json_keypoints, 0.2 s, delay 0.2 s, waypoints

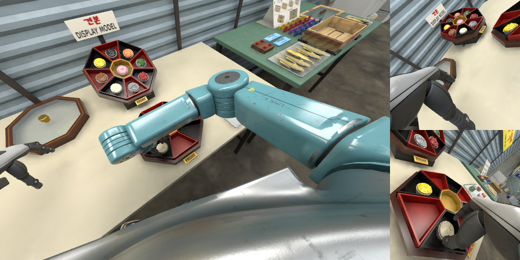R 389 27 59, 0 1 -100, 68 -74 0, 29, tips 15 16 125, 15 77 125, 6 44 72. L 407 391 102, 0 0 -100, -100 5 0, 96, tips 15 12 123, 21 -105 124, 4 -105 125. Base. Head -19 57. Camera 124 -22 528, 51 -17 -84, -32 -95 0
{"right": {"points": [389.2, 25.8, 178.7, 372.8, 44.6, 58.8, 405.9, 8.6, 58.7], "thumb": [14.8, 16.5, 124.5], "index": [14.6, 76.8, 125.4], "middle": [6.4, 43.8, 71.7]}, "left": {"points": [406.9, 390.9, 222.1, 348.9, 393.6, 102.1, 464.8, 387.7, 102.1], "thumb": [15.2, 11.8, 123.0], "index": [21.3, -104.8, 124.2], "middle": [4.0, -105.5, 125.1]}, "base": [0.0, 0.0, 0.000], "head": [-0.326, 1.001]}

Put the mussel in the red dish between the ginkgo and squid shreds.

{"right": {"points": [402.4, -31.7, 207.9, 381.6, -14.0, 87.8, 423.5, -49.4, 87.9], "thumb": [14.8, 12.5, 124.5], "index": [14.6, 80.8, 125.5], "middle": [6.4, 43.8, 73.7]}, "left": {"points": [406.6, 390.4, 221.9, 348.7, 393.0, 101.9, 464.6, 387.2, 102.0], "thumb": [15.2, 11.7, 123.0], "index": [21.3, -106.1, 124.1], "middle": [4.0, -105.9, 125.1]}, "head": [-0.323, 1.000]}
